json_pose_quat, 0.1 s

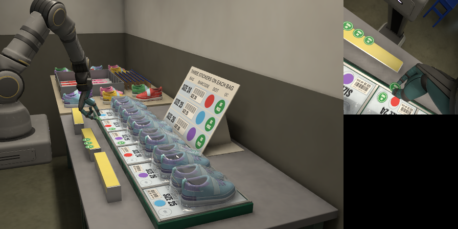R 367 250 66, 66 -16 -73, -72 16 -68, 3, tips 13 28 104, 13 51 105, 5 37 62. Base. Camera 167 -1128 505, 35 89 -30, 93 -36 1
{"arm": {"position": [0.367, 0.250, 0.066], "rotation": [0.222, -0.580, 0.728, -0.289], "gripper": 0.003, "thumb": [0.013, 0.028, 0.104], "index": [0.013, 0.051, 0.105], "middle": [0.005, 0.037, 0.062]}, "base": [0.000, 0.000, 0.000]}

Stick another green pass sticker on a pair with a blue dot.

{"arm": {"position": [0.414, 0.268, 0.060], "rotation": [0.161, -0.607, 0.753, -0.196]}}
